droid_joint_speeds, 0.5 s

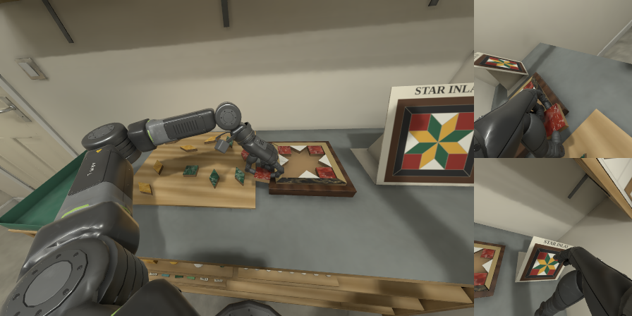R joints 133 18 -83 57 -95 95 -142, 600 -116 1228, 0 0 -100, 100 0 0, 96, tips 15 -12 123, 21 106 124, 4 106 125, -13 107 122, -28 104 102. L joints 97 66 -83 111 109 -63 -30, 446 212 903, -1 0 -100, -31 95 1, 28, tips 16 -18 107, 16 -76 108, 6 -45 64, -10 -41 57, -22 -41 51. Torso joints 199. Base. Head 36 35. Camera 135 53 1291, 58 48 -66, 58 -81 -8

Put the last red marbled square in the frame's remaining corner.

[0.01, 0.00, 0.00, 0.00, 0.00, 0.00, 0.00, 0.00, 0.000, 0.000, 0.000, 0.000, 0.000, 0.000, 0.000, 0.000, 0.000, 0.000, 0.000, 0.000, 0.000, 0.000, 0.000, 0.05, -0.43, -0.10, -0.33, -0.30, 0.16, 0.48, 0.86, 0.000, 0.000, 0.000, 0.000, 0.000, 0.000, 0.000, -0.002, -0.002, 0.000, -0.002, -0.002, -0.001, -0.002, -0.002, -0.001, 0.000, 0.000, 0.000, 0.00, 0.00]
